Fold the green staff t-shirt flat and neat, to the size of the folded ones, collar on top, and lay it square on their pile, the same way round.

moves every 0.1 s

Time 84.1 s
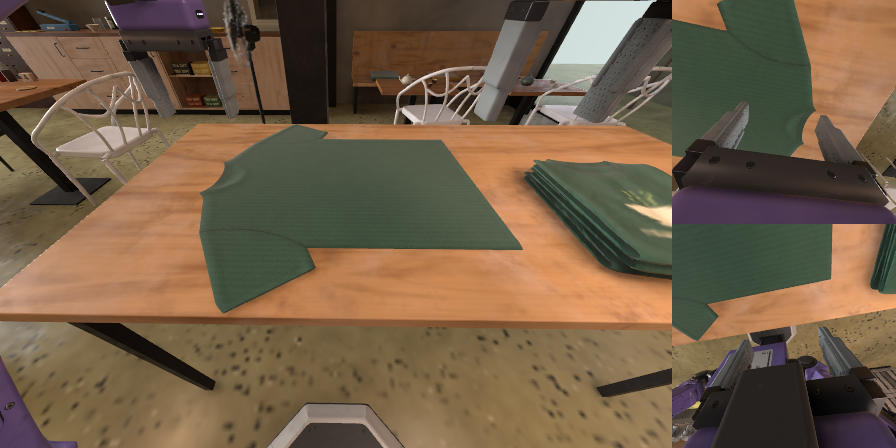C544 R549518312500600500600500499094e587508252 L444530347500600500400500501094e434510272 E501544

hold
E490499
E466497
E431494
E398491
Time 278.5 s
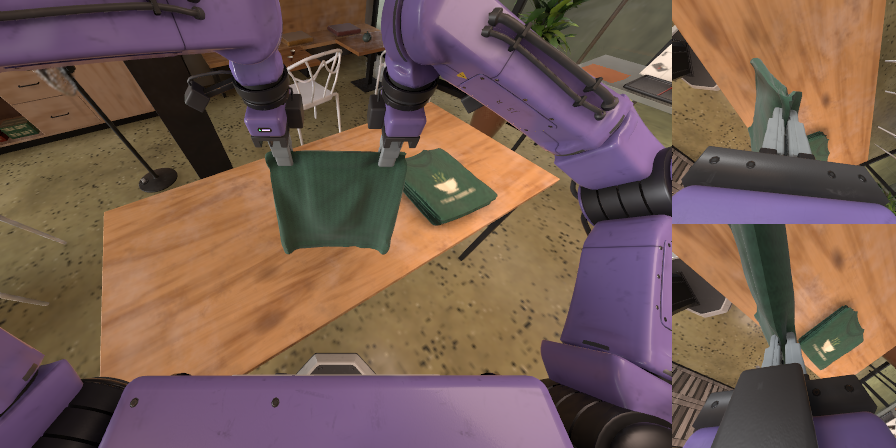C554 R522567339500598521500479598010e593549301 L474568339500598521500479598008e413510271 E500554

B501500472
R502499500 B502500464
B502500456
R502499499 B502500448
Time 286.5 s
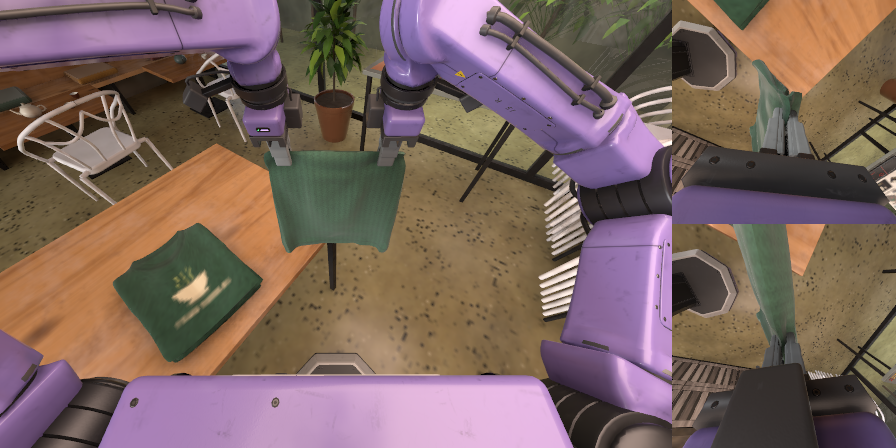C554 R521567340500598521500479598009e595548296 L474567339500598521500479598008e414510273 E500554

B513501592
B513501592
B513501591
B513501589
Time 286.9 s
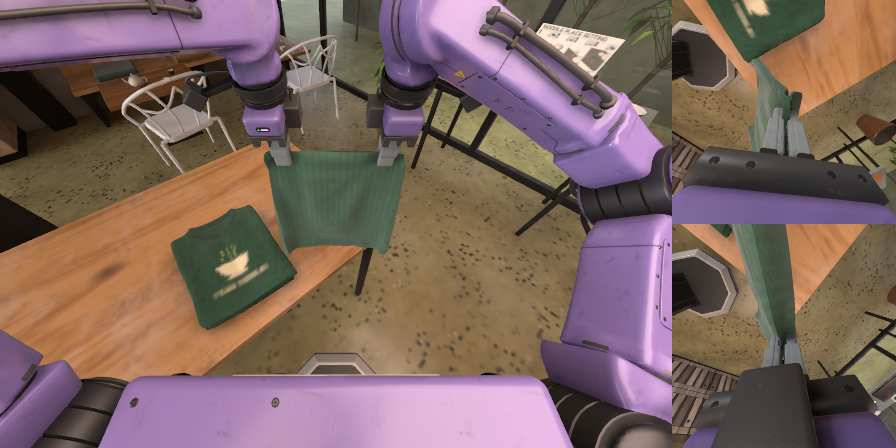C554 R521567340500598521500479598009e595548296 L474567339500598521500479598007e414510273 E500554

B513501586
B512501583
B512501580
B511501576
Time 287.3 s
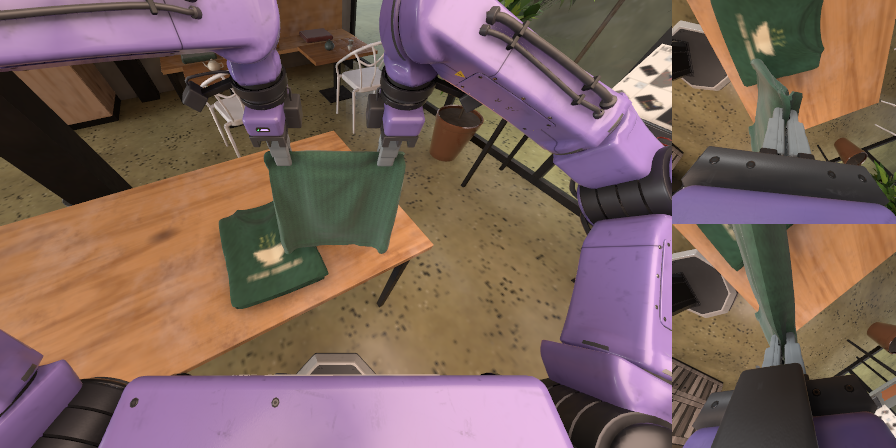C554 R521567340500598521500479598009e594548297 L474567339500598521500479598007e414510272 E500554

B510501571
B509501567
R501499498 B509501562
B509501556
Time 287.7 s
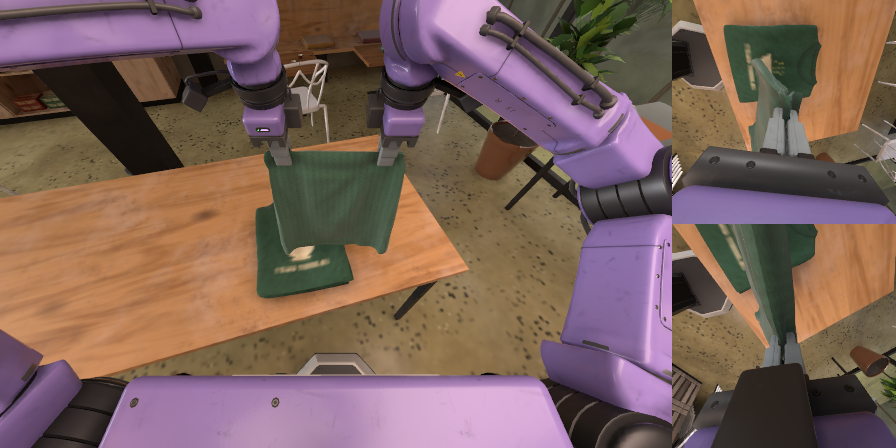C554 R521567339500598521500479598009e594548298 L474567339500598521500479598007e413510272 E500554

B508501550
R501500500 L501500500 B506501544
B505500539
L501499499 B504500532
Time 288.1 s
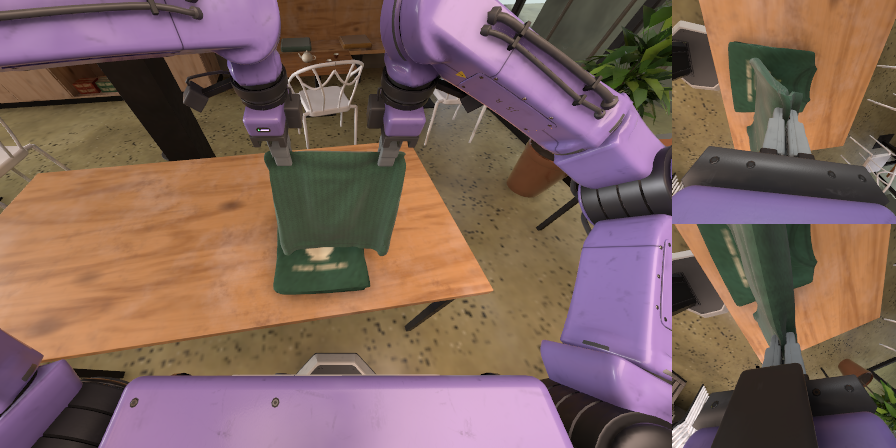C554 R521567339500598521500479598009e594548299 L474568339500598521500479598007e413510271 E500554

R501499499 B504500526
B503500518
L501500500 B502500511
R502500499 L502500500
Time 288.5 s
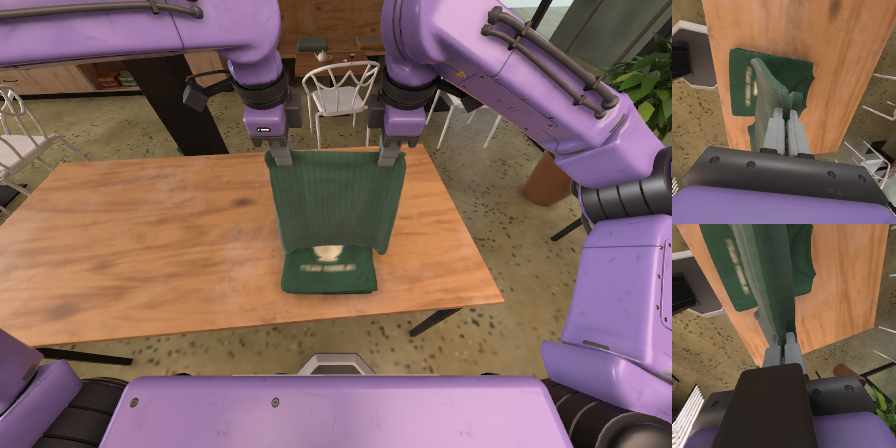C554 R522567339500598521500479598009e593548300 L474568339500598521500479598007e413510271 E500554

hold
hold
hold
hold
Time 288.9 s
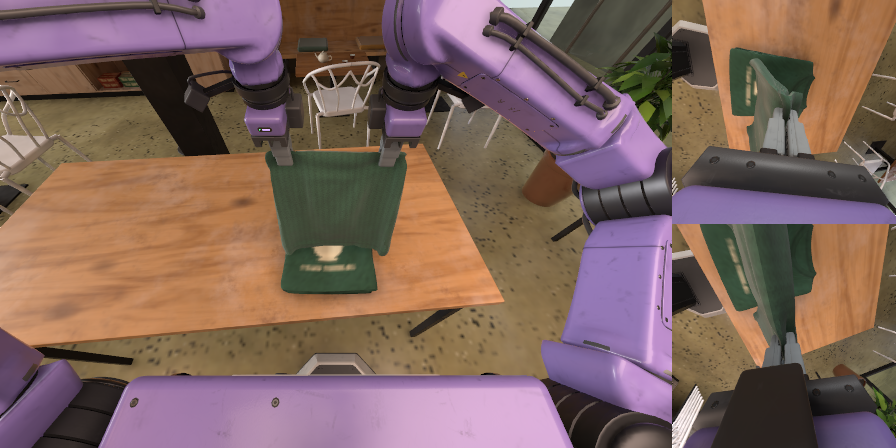C554 R522567339500598521500479598009e593548300 L474567340500598521500479598007e413510271 E500554

hold
hold
hold
hold
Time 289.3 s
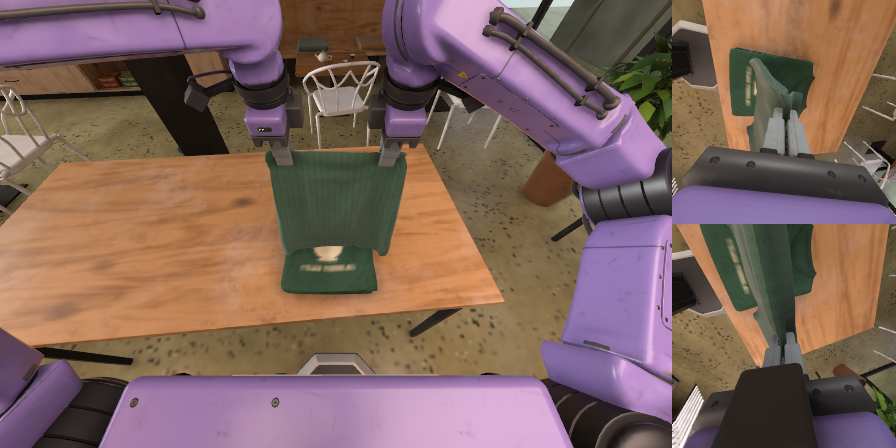C554 R522567339500598521500479598009e593549300 L474567340500598521500479598007e413510271 E500554

hold
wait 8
R500500500 L500500500
R499500504 L499500504
R498500509501499500500 L498500508501499500500
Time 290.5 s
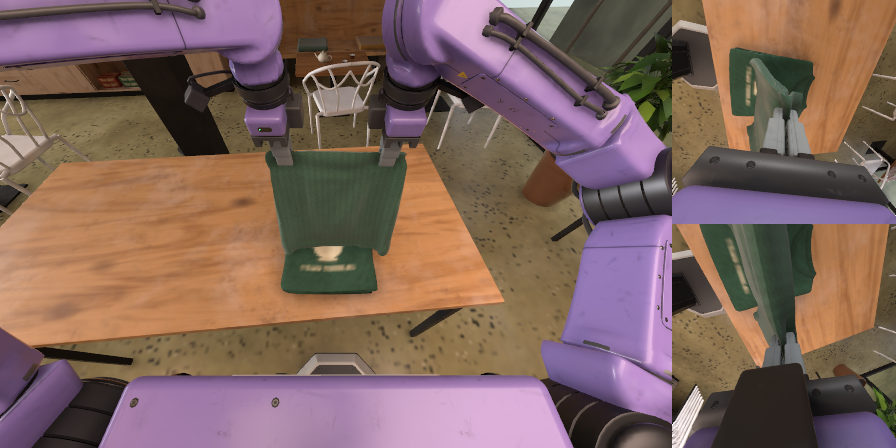C554 R522568340500598521500479598009e593549300 L474568340500598521500479598007e413510271 E500554

R496500513502499500500 L496500513502499500500
R496500516503499500500 L495500515
R495499517503499500500 L495499516503500500500
R496499518503499500500 L496499517503500500500
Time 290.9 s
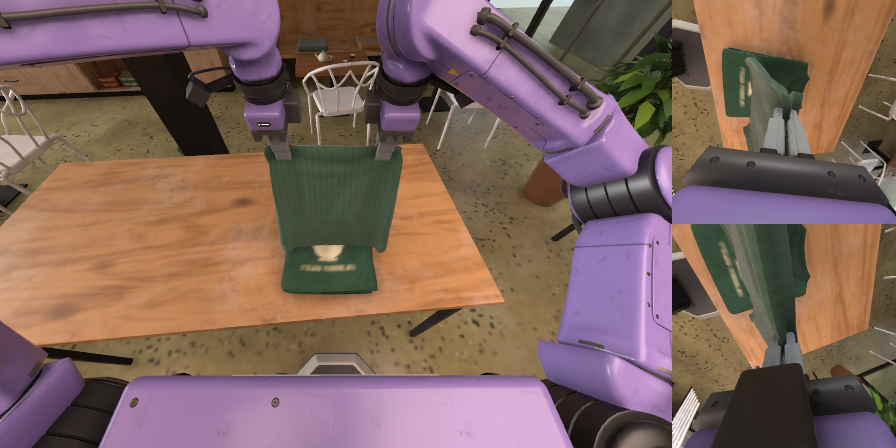C554 R520568345500597523500477597009e590550302 L473568345500597523500477597007e413511273 E500554

R495500519503499500500 L496499518504499500500
R496500521503499500500e488509508 L495500520503499500500
R495500523504499500500e488510508 L495500521503499500500
R495500524504499500500e487509508 L495500523503499500500
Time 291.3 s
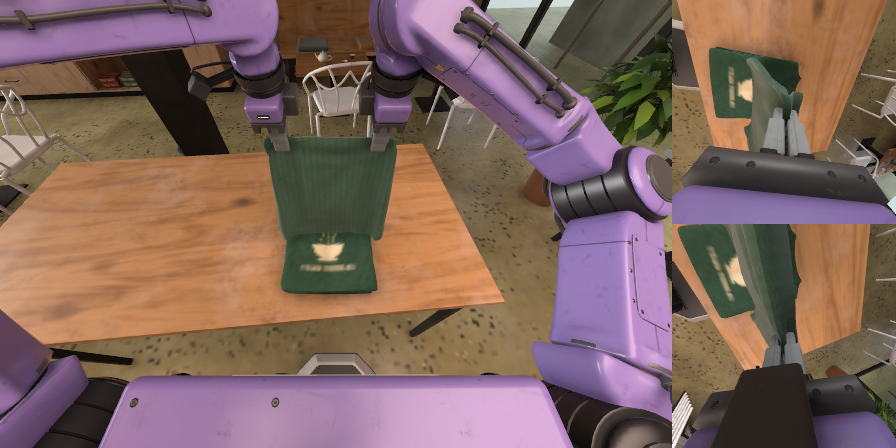C554 R519567352499597526499474597009e586552304 L471568351499597526499474597007e414512276 E500554

R495501525504499500500e488505506 L495500524504499500500
R496500525504499500500e488502505 L495501524504499500500
R496500526504499500500 L495500525505499500500
R496500527505499500500 L496500527504499500500
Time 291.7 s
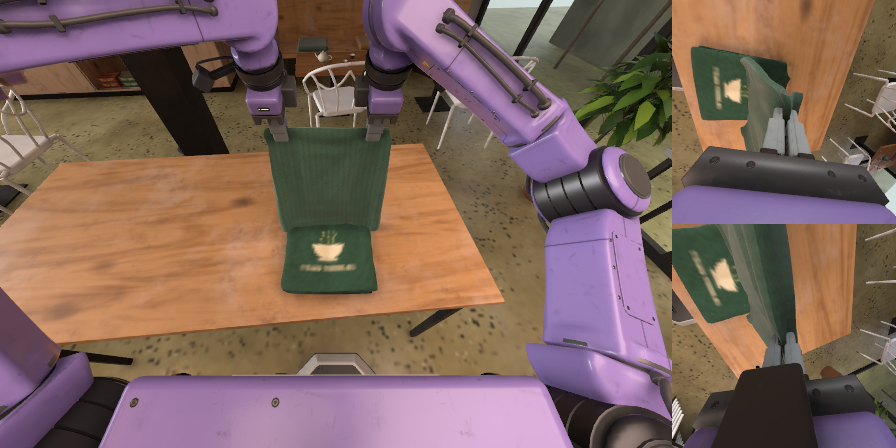C554 R517568361499595530499470595009e582553306 L470568360499595530499470595007e416514279 E500554

R496501529505499500500 L496500528505499499500
R497501530505499500500 L496501529504499500500
R497501532505499500500e482510507 L497501530505499500500
R497501532506499500500e483510506 L498501532505500500500
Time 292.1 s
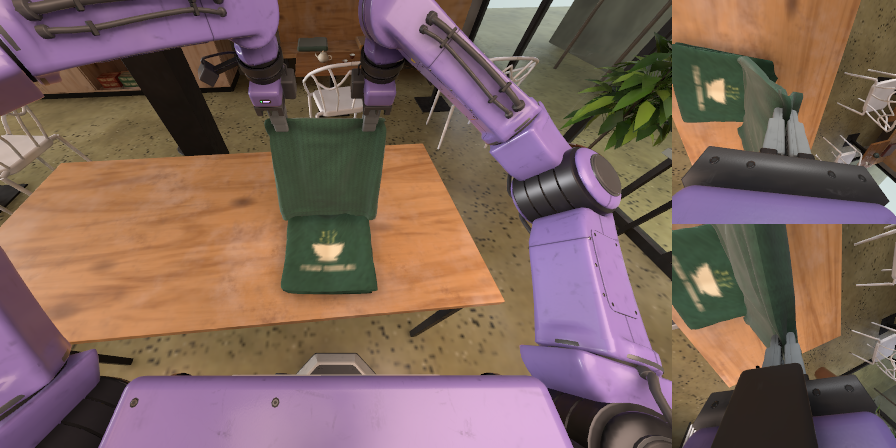C554 R516568371499594534498466594009e576555308 L468568370499594535498465594007e419516284 E500554

R498502534506499500500e481510506 L499502534506500500500
R499503535506499500500e480508506 L499503535506500500500
R499504537506500500500 L499505536506499500500
R500505537507500500500 L499505536506500500500
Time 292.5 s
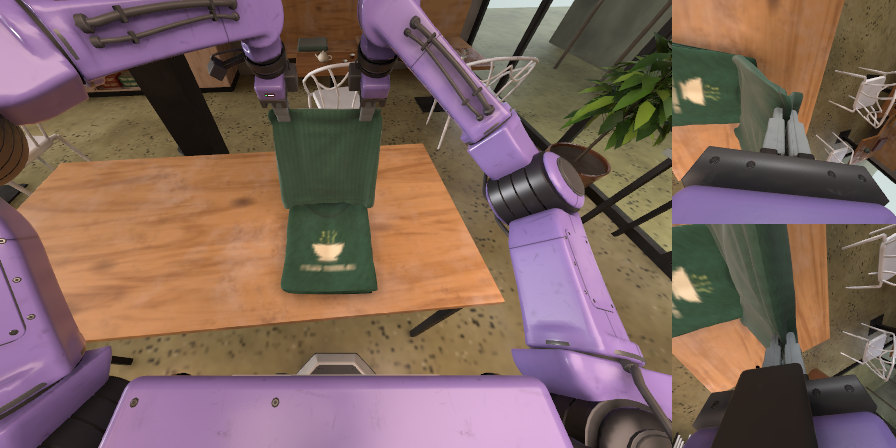C554 R515569383499592540498460592009e569558310 L468569382499592540498460592007e423520289 E500554

R500507535507500500500 L499507535506500500500
R500507533507499500500 L500507533506500500500e510518517
R500508529506499500500 L500508530506500500500
R500509526506500500500 L500509526505500500500
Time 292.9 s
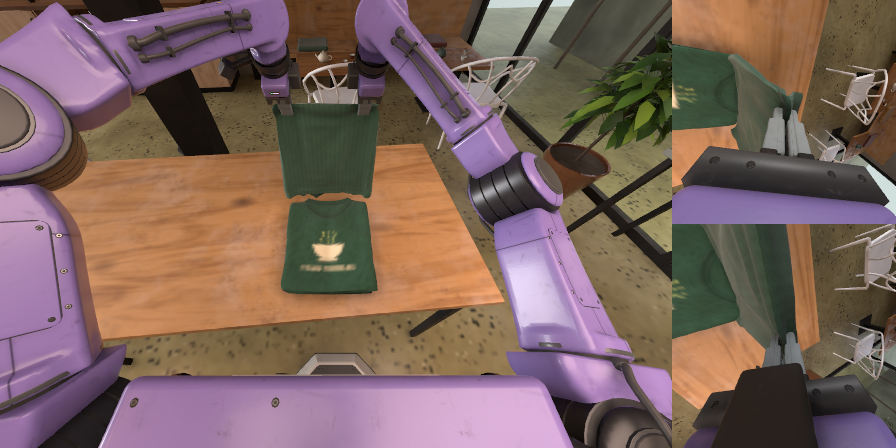C554 R515572395498589545497455589009e563559311 L468572394499589546498454589007e427526296 E500554

R500513523 L499513523504500500500
R499516520 L500517520503499500500
R500520517502500500500e491509501 L500521517
R499521515e493511501 L500522514502499500500
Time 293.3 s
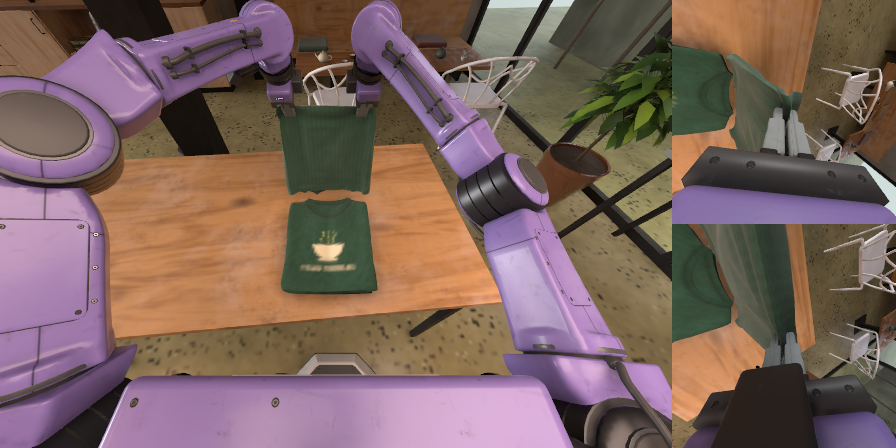C554 R515578403499588548498452588008e559560311 L467578402498588548498452587007e431532300 E500554

R500521510502499500500e499513502 L500521509502500500500
R500520505 L500519504
R500518497 L500519497
R500516492501500500500 L500516492
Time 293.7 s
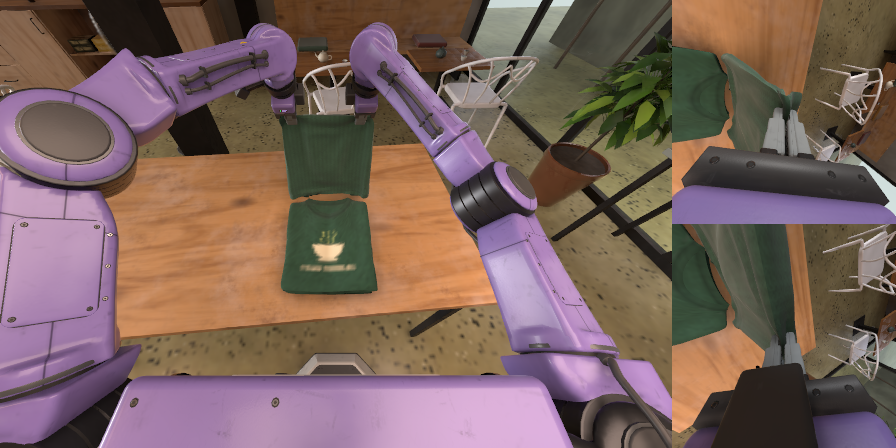C554 R515585405499587549497451587008e559564311 L467585404498587550498450587007e431534301 E500554

R501515488 L500515489
R501514486 L501513487
R500510486 L500510486
R500508486 L500507485
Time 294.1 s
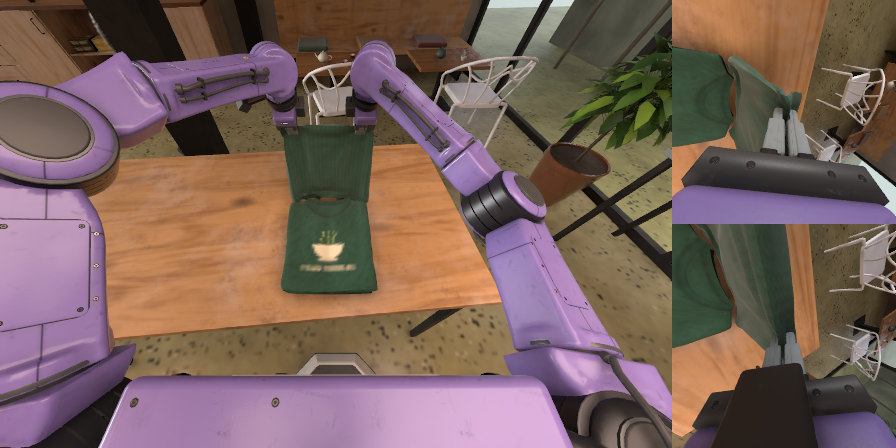C554 R515590401499587550497450587008e566569311 L467590400498587550498450587007e428532300 E500554

R500505486 L500505485
R500504485e513509498 L500504484e496493495
R501504484e512509498 L500504484e490492493
R501504484 L501503484e490492493
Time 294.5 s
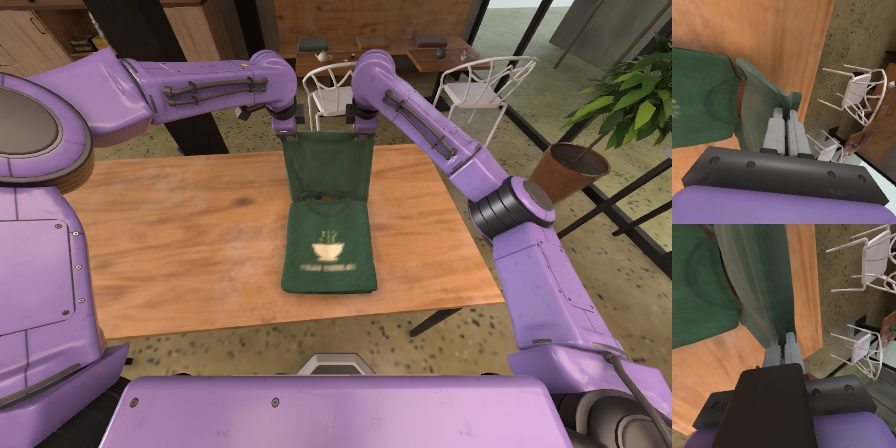C554 R515592396499587550498450587008e571571311 L468592395498587550498450587007e425529297 E500554

R501502484 L501502485e491491493
R500503484 L500502485e494491492
R500501485 L500502485
R501501486 L500501485
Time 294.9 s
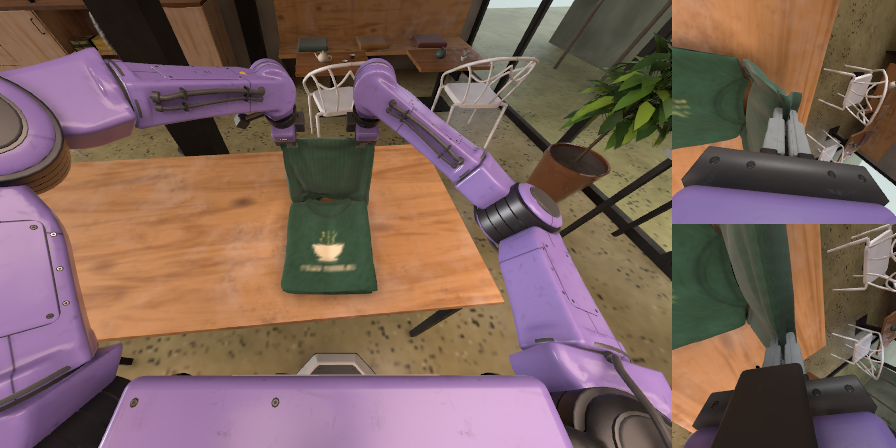C554 R515593390499587550498450587008e575574310 L468593389498587550498450587007e422526294 E500554

R501500487 L500500486
R500500488 L500500488
R500500492 L500500492
hold
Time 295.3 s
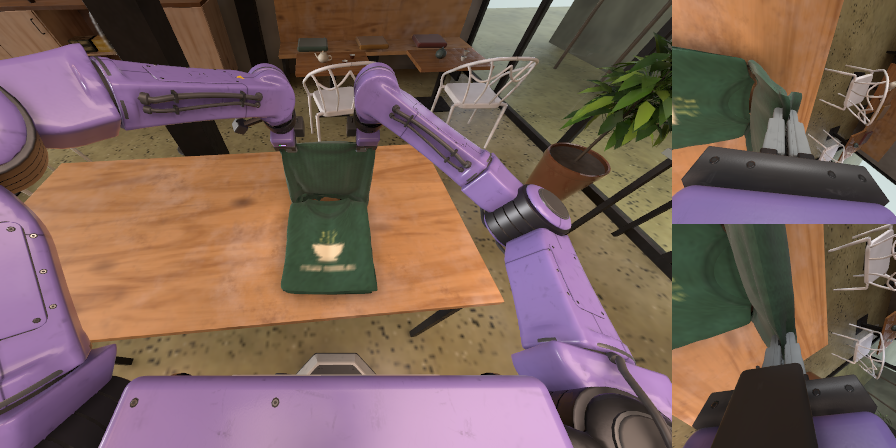C554 R515594386499587550498450587008e578574309 L468594385498587550498450587007e421524292 E500554

hold
hold
hold
R500499499501500500500
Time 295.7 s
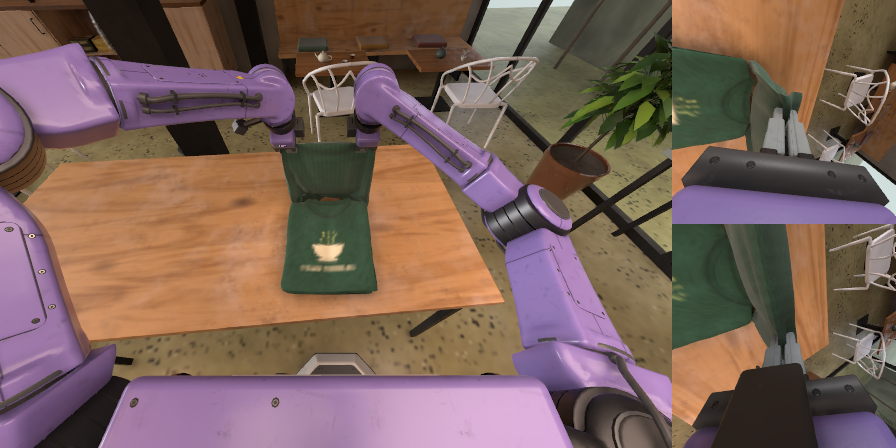C554 R515594386499587550498450587008e578574309 L468594385498587550498450587007e421524292 E500554

hold
L500499499
L500498499
hold
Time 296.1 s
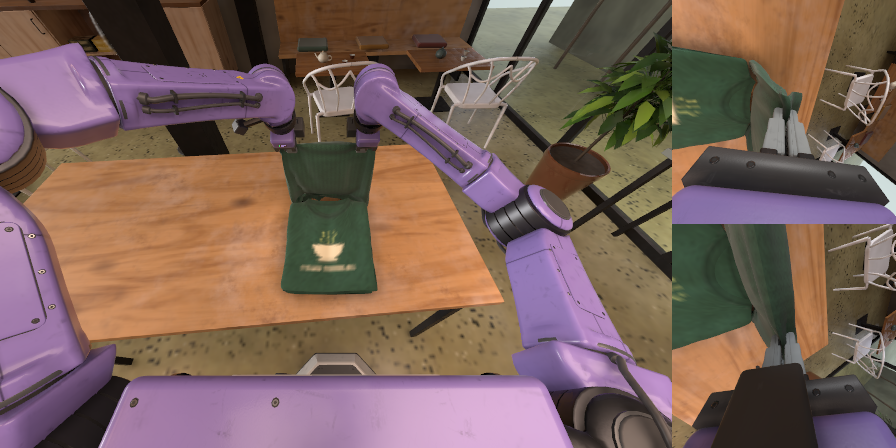C554 R515594386499587550498450587008e578574309 L468594385498587550498450587007e421524292 E500554

hold
hold
hold
R500501496 L500502496
R500503493 L500504493
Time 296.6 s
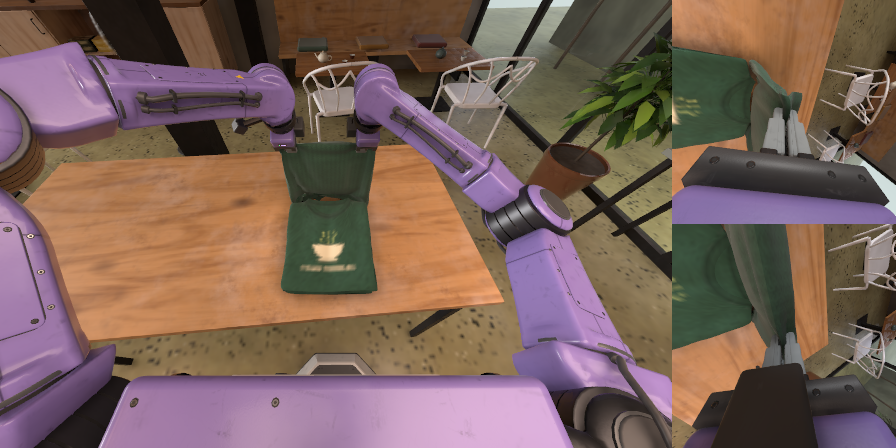C554 R515594386499587550498450587008e578574309 L468594385498587550498450587007e421523292 E500554

R500505489 L500506489
R501506487e507506498 L500506487
R501507486e508509497 L500507486
R501509485 L500508485
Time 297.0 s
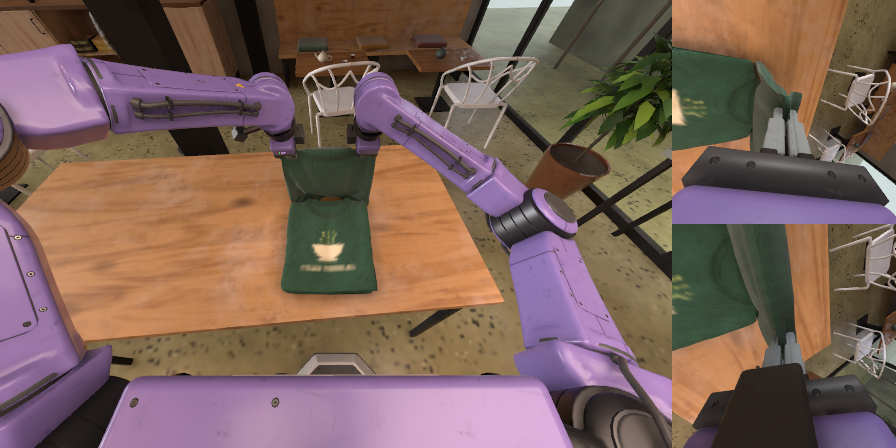C554 R515596382498586550498450586008e581576308 L468596381498587550498450587007e420522290 E500554

R501509485 L500509485
R500511483 L500511483
R500511482 L500511482
R500512481 L500512481
